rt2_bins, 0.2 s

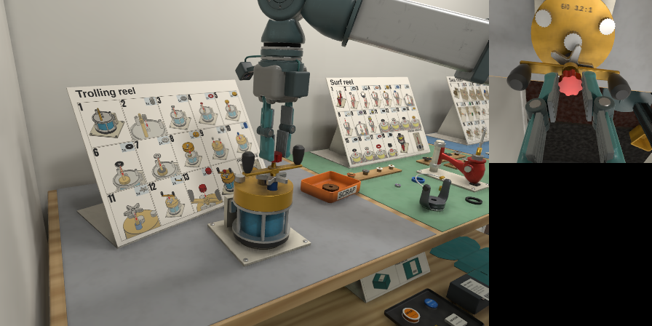R 537 -530 185, 0 0 -100, -99 -16 0, 24. Base. Camera 846 -104 336, -48 -82 -32, -87 50 3

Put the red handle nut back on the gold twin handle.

0 128 128 125 128 128 128 215 128 128 128
